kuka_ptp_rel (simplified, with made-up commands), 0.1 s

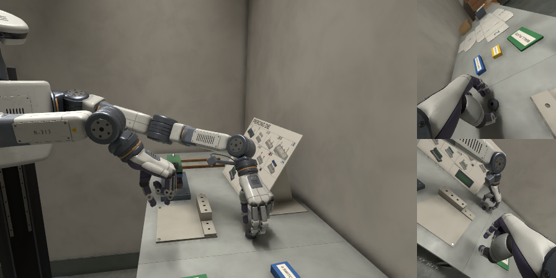R joints 87 -21 -82 34 87 -56 -11, 610 271 925, 1 1 -100, 43 90 1, 8, tips 15 30 124, 15 63 125, 7 43 74, -10 40 66, -22 39 59. L joints 68 45 -55 35 89 -58 -41, 706 497 819, -1 0 -100, -94 34 1, 45, tips 16 -17 124, 24 -76 126, 6 -77 125, -10 -40 66, -22 -39 59. Torso joints 621. Base. Camera 1137 -7 1209, -76 62 -22, 63 78 0

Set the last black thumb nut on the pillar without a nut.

R: GRIP(8.1)
L: PTP_REL {A1 -0.30, A2 -0.17, A3 0.16, A4 -0.40, A5 0.12, A6 0.26, A7 -0.44}
